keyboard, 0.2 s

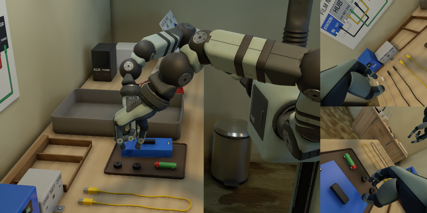R -69 541 1017, 0 100 0, 7 0 -100, 28, tips 12 19 104, 20 60 105, 5 60 105, -9 33 56. L -62 408 716, 0 100 0, 100 0 5, 11, tips 13 -23 104, 13 -56 105, 5 -37 62, -8 -34 56. Base. Camera 630, 0 40 92, 100 -1 0

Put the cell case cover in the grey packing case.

R> d24 w25 e4
